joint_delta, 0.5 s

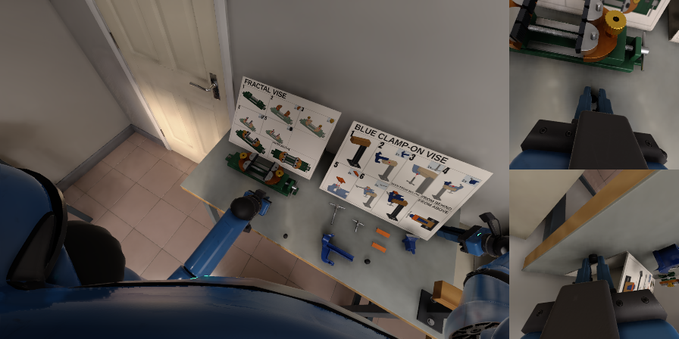R joints 58 42 32 38 -83 73, 485 -600 923, 46 41 -79, -67 74 0, 15. L joints -23 -12 108 -3 -58 6, 466 63 923, 58 -20 -79, -32 -95 0, 15. Torso joints 804. Base. Camera 98 15 1716, 53 12 -84, 22 -97 0

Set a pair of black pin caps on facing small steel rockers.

R508446755506340620485 L521526600501374495485 B500500500
